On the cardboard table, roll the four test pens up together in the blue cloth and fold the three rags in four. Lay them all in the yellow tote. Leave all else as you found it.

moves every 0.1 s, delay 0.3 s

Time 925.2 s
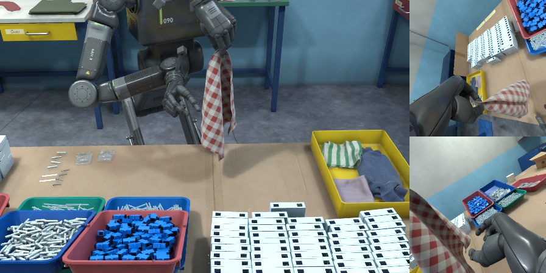C532 R487657541564532430430489430019t515523624i515571626m506543574r490540566l479539559e401664582 L508606529522593530444486582000t516460623i516446624m507455563r490457556l478458551e534562595

Re510505509 L501499501500498500500
hold
hold
R500499501
hold
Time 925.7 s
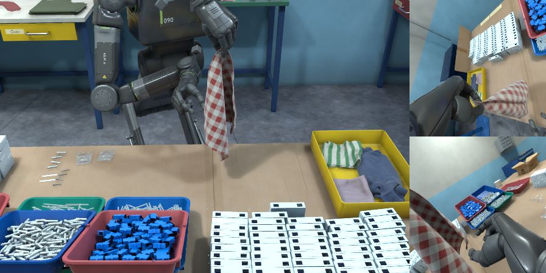C532 R490657544555531422421490440019t515523624i515571626m506543574r490540566l479539559e411670590 L508607529519593531439486578000t515460623i516446624m507455563r490457556l478458551e533562595

hold
hold
hold
hold
hold
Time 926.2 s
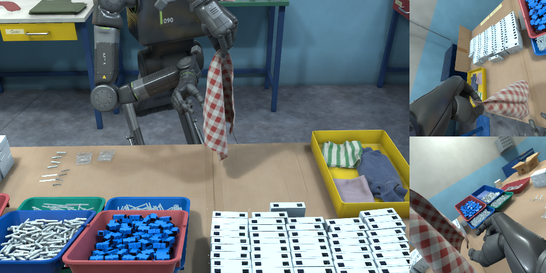C532 R490657544555531422421490440019t515523624i515571626m506543574r490540566l479539559e411670590 L508607528519593531439486578000t515460623i516446624m507455563r490457556l478458551e533562595

hold
hold
hold
hold
hold
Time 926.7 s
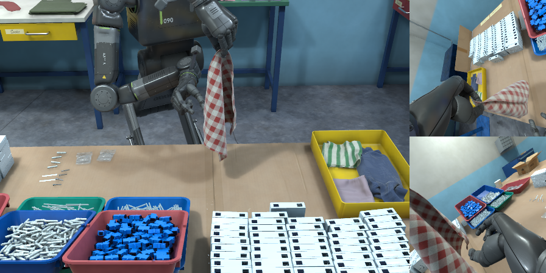C532 R490657544555531422421490440019t515523624i515571626m506543574r490540566l479539559e411670590 L508607528519593531439486578000t515460623i516446624m507455563r490457556l478458551e533562595

hold
R506502499499504499500e511504510
R511505496498509498500e522508518
R513507495497511497500e528507517
R512506494497510497500
R510504492498509498500
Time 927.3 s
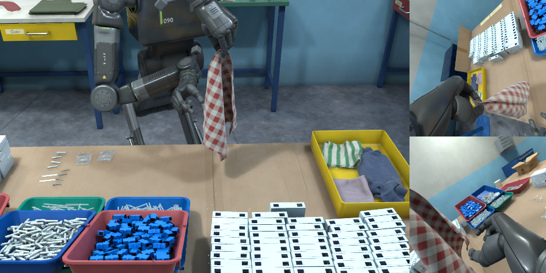C532 R491658543553530420419490443019t515523624i515571626m506543574r490540566l479539559e415671594 L508607528520593531439486578000t515460623i516446624m507455563r490457556l478458551e533562595

R507503489499507498500
R505502488500506498500
R504502489500505498500
R503500489
R501500490500501500500
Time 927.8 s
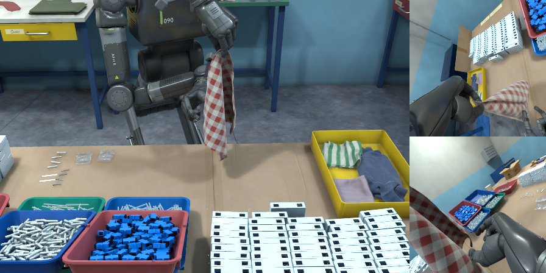C532 R496661537540525412410492457019t515523624i515571626m506543574r490540566l479539559e426672596 L509607528519593531439486578000t515460623i516446624m507455563r490457556l478458551e533562595

R500499490
R500500491
R500499495
hold
hold
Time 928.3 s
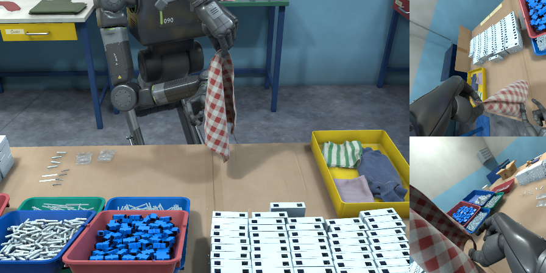C532 R497661531537524410409493460019t515523624i515571626m506543574r490540566l479539559e428671594 L508607528519593531439486578000t515460623i516446624m507455563r490457556l478458551e533562595

hold
hold
hold
hold
hold
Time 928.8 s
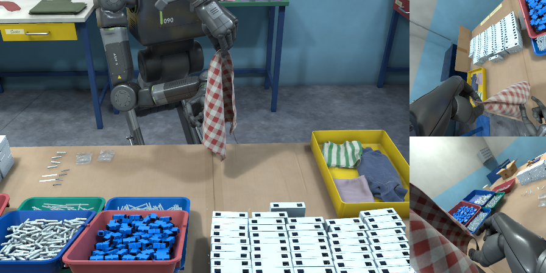C532 R497661531537524410409493460019t515523624i515571626m506543574r490540566l479539559e428671594 L509607528519593531439486578000t515460623i516446624m507455563r490457556l478458551e533562595

hold
hold
hold
hold
hold
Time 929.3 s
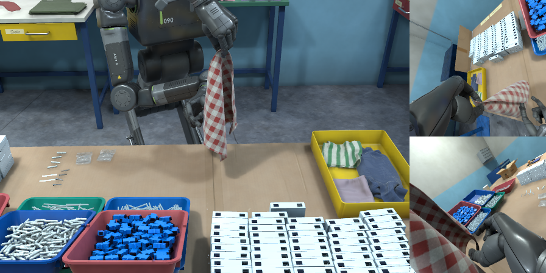C532 R497661531537524410409493460019t515523624i515571626m506543574r490540566l479539559e428671594 L509607528519593531439486578000t515460623i516446624m507455563r490457556l478458551e533562595

hold
hold
hold
hold
R500499500499500500500t500504500i500496500
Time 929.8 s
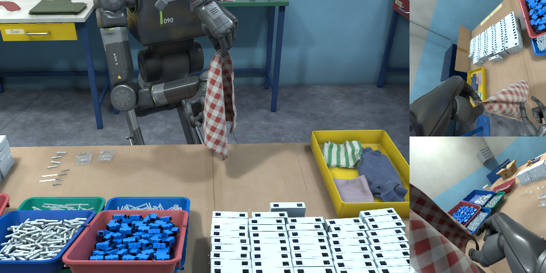C532 R497661531537525410409493460019t515523624i515571626m506543574r490540566l479539559e428671594 L508607528519593531439486578000t515460623i516446624m507455563r490457556l478458551e533562595

Rt500504499i500496499
Rt501508498i501492498m500500498r500500498l500500499
Rt500504500i500496500m499500500r500500501l500500501
Rm500500501r500500501
Ri499499501m500500501r500500501
Rt500499500i500499500
Rt501505499i501494499m500500499r500500499l501500499
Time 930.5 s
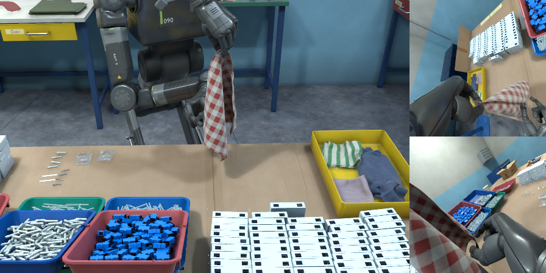C532 R497661530537524410409493460010t515530624i515564625m506543574r490540566l478539560e428671594 L508607528519593531439486578000t515460623i516446624m507455563r490457556l478458551e533562595

Rt500502500i500498500m500501500r500500499
Rt500503499i500497499m500501500
Rt500506498i501494498m500500498r500500498l500500498
Rt499502501i500498501m500499500r500500501l500500501
Rr500500501
Rt500500501i500501501
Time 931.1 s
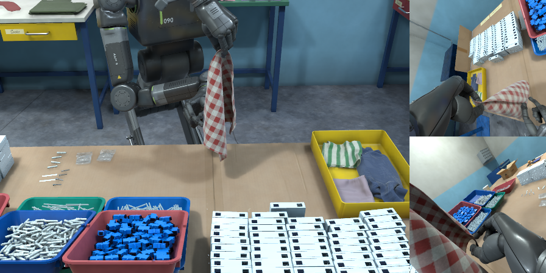C532 R497661530537524410409493460005t515533623i516560625m506544574r490540565l479539559e428671594 L508607528519593531439486578000t515460623i516446624m507455563r490457556l478458551e533562595

Rt501504499i501495499
Rt500503500i500496500
Rt500504500i500496500
Ri500496500
Rt500504500i501495499
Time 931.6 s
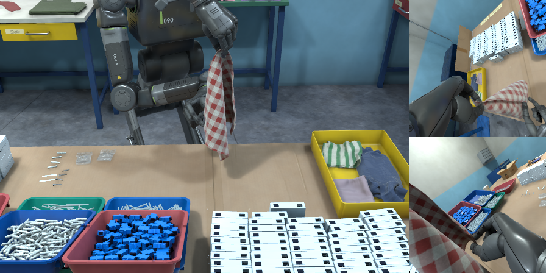C532 R497661530537524410409493460000t515537624i516556625m506543574r490540566l479539560e428671594 L508607528519593531439486578000t515460623i516446624m507455563r490457556l478458551e533562595

Rt500504500i501495499
Rt500505500i501495499
Rt500507500i501494499
Rt500507499i501493498
Rt500505498i500494498
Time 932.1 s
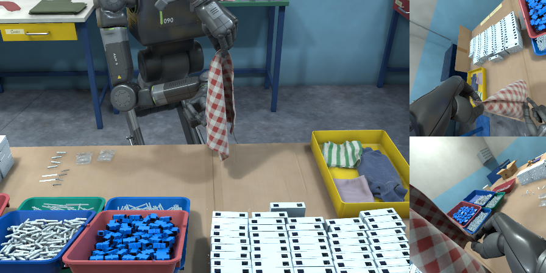C532 R497661530537524410409493460000t515539625i516554626m506543574r490540566l479539560e428671594 L508607528519593531439486578000t515460623i516446624m507455563r490457556l478458551e533562595

Rt501510496i502489496m500501499r500500499l500500498
Rt502516494i503484494m500500497r500500497
Rt502517494i503484494l501500497
Rt501517494m500500497r500500497
Rm500500497r500500497l501501497
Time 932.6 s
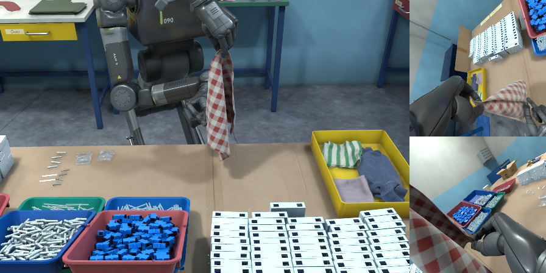C532 R497661530537524410409493460000t515539625i517553626m506544573r490540565l479539558e428671594 L508607528519593531439486578000t515460623i516446624m507455563r490457556l478458551e533562595

Rm500500497r500500497
Rm500500497r500500497l500500498
Rm500500497r500500497l500500498
Rm500500497l500500498
Rm500500497r500501498l500501498
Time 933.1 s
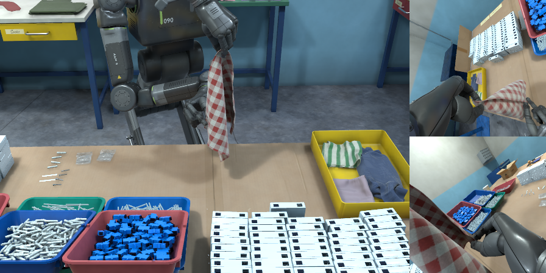C532 R497661530537524410409493460000t516540625i519552626m506543568r490540560l479540555e428671594 L508607528519593531439486578000t515460623i516446624m507455563r490457556l478458551e533562595

Rl500501498
Rm500501498r499501498
Rr499501499l500501499
Rm500501499
Rr500502499
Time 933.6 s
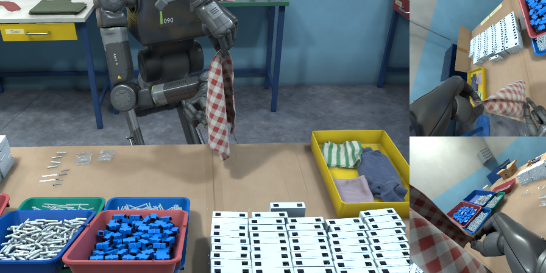C532 R497661530537524410409493460000t516540625i519552626m506545563r490542556l478542551e428671594 L508607528519593531439486578000t515460623i516446624m507455563r490457556l478458551e533562595

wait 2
R497498500500496500500 L500499502499500501500
R492497498500490500500 L500500504
R488497497500486501500e463498489 L500501505498500501500
R488497497500485501500e461495488 L499501505498500501500
R489496497500485501500e461493489 L500501505498500501500
R489496497499485501500e461492490 L501501505498500501500
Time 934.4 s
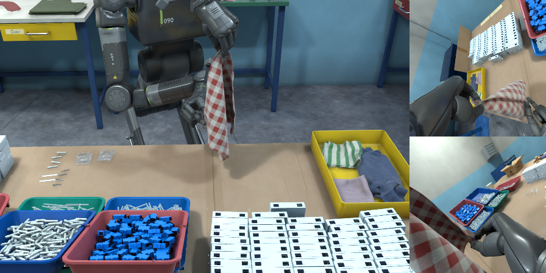C532 R495661529547524415414492450000t516540625i519552626m506545563r490543556l478542551e420671592 L509607529518594530439487578000t515460623i516446624m507455563r490457556l478458551e535562595

R489496497499486501500e461490489 L501501505
R489496497500486501500 L500501505498500501500
R489496497500485501500 L500501505
R489497497500485501500 L501501505498500501500
R490496497500485501500 L500501505498500501500e505497503
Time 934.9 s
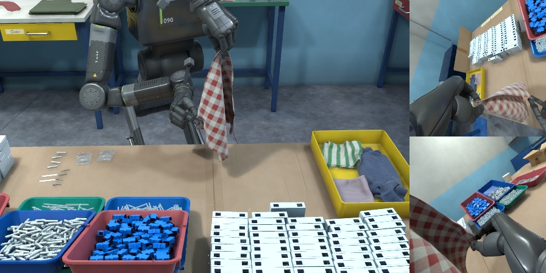C532 R489659528569525432432491428000t516540625i519552626m506545563r490543556l478542551e400666586 L508608531517595526440489579000t515460623i516446624m507455563r490457556l478458551e539561596

R490495496499486501500 L499501506498500502500e505496503
R490495496499486501500 L499501506498499502500
R491495496500485501500 L499501507
R491495496500485501500 L498501508498499501500
R490495496499486501500 L498501508498499501500
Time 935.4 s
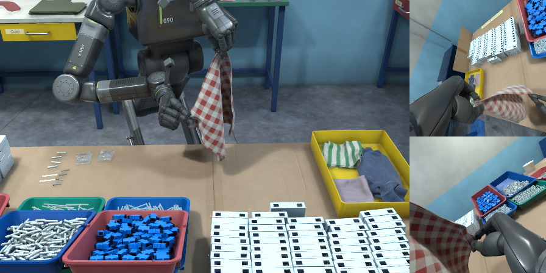C532 R484658527582526449450489414000t516541625i519552626m506545563r490543556l478542551e381655581 L508609533515596524439490579000t515460623i516446624m507455563r490457556l478458551e542560598

R491495496499486502500 L498501507498499502500
R491495495499485502500 L498501507498499502500
R491495495499485501500 L498501508498499501500
R491495495499485501500 L498501508498499501500
R491495496500485502500 L498501507498499501500
